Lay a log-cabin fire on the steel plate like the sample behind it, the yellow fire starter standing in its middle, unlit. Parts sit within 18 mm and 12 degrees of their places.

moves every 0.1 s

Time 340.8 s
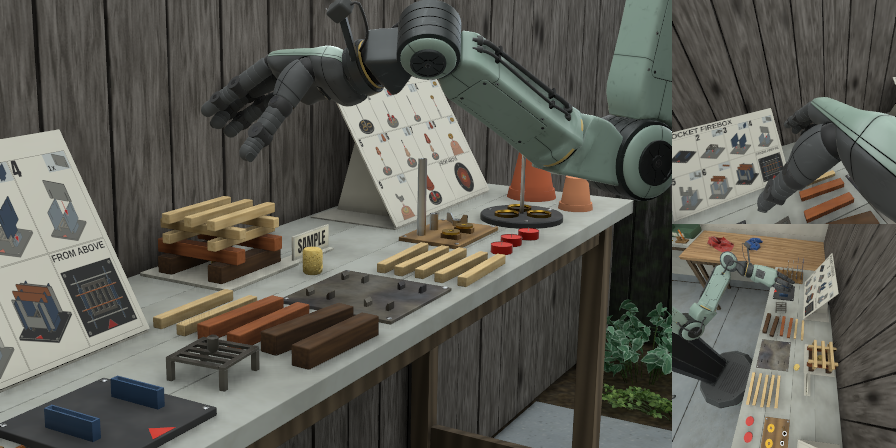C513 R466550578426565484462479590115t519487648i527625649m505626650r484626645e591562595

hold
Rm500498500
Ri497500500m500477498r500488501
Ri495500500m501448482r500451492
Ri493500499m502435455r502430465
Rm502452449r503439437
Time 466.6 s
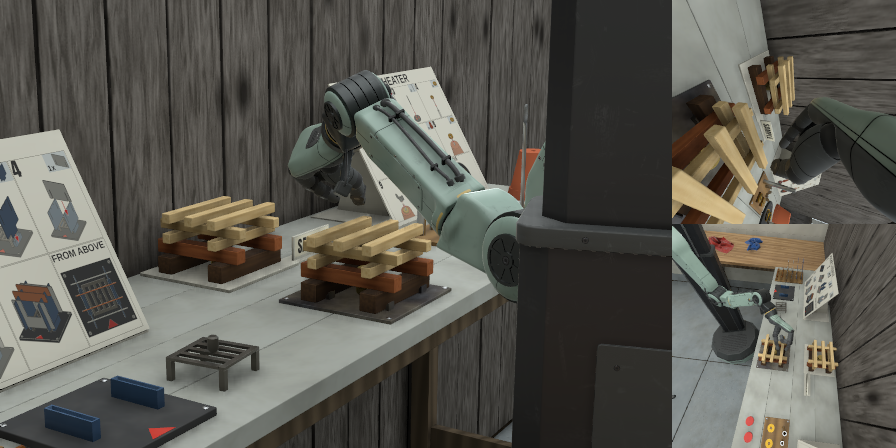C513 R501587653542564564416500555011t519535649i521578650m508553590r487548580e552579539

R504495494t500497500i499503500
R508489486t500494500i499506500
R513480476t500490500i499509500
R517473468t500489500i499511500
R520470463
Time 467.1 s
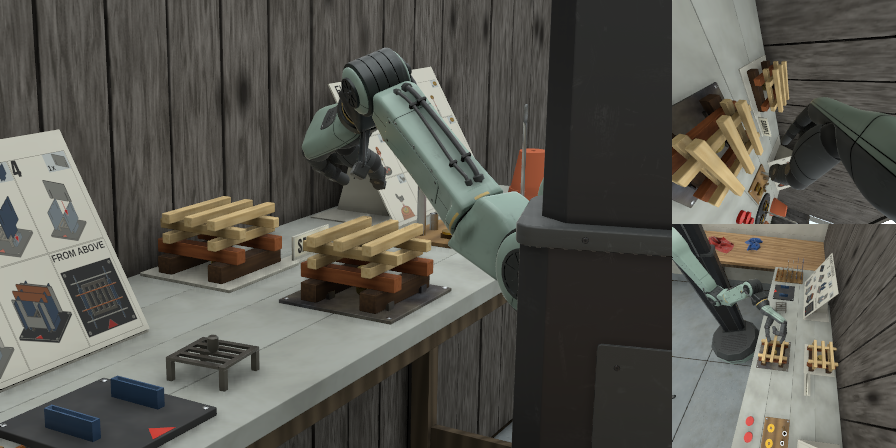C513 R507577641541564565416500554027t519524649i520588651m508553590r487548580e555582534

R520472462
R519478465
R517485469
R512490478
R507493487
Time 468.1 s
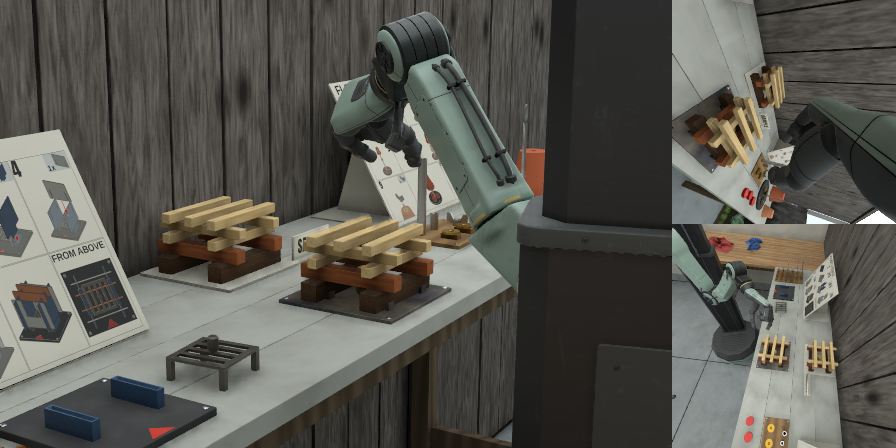C513 R516567624542564564416500555031t519522649i519591650m508553590r487548580e560585526

hold
hold
hold
hold
hold
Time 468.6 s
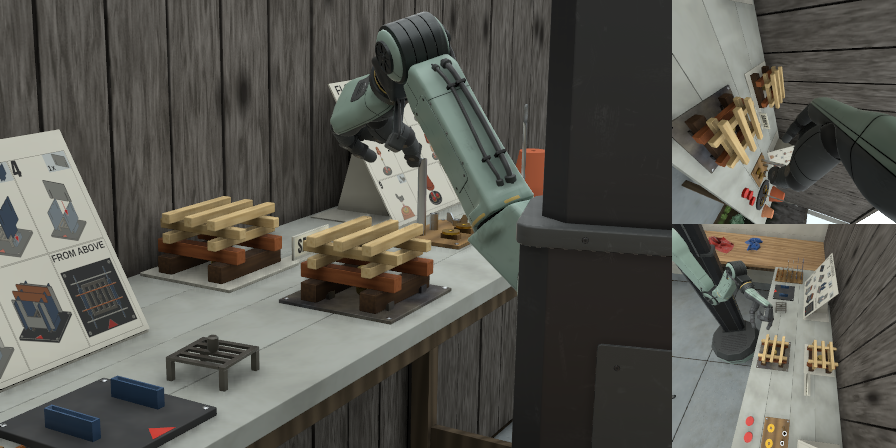C513 R516567624542564564416500555031t519522649i519591650m508553590r487548580e560585526

done
